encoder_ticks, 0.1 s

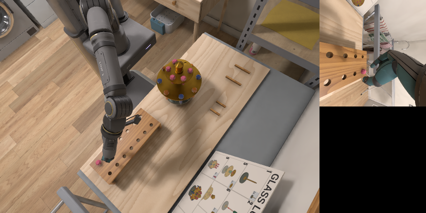R joints 30 36 -7 73 -41 49 30, 455 -403 155, -41 -27 -87, 60 -80 -3, 20, tips 13 17 104, 13 62 106, 6 37 62. Torso joints 524. Base. Camera 705 -328 804, -30 24 -92, 77 63 -8
2385,2459,1964,2878,1585,2609,2385,20,13,17,104,13,62,106,6,37,62,524,0,0,2048

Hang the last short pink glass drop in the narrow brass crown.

2461,2516,1969,2816,1622,2564,2326,20,14,17,104,13,62,106,6,37,62,524,0,0,2048
